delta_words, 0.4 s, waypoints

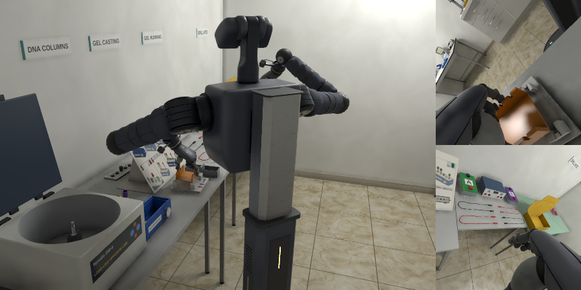R 232 358 1738, 0 100 0, -46 0 89, 96, tips 15 -12 123, 21 106 124, 4 106 125, -13 107 122, -28 104 102. L -138 678 1554, -2 96 27, -97 -8 24, 51, tips 14 -2 125, 15 -91 125, 6 -45 63, -10 -43 56, -22 -42 51. Base. Camera 750, 0 33 94, 100 0 0

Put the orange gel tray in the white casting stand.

R right 0t500500500 L right 4 down 8 tipaway 0 close 14t500482500i501517500m500500500r500500500l501501501 B500500500
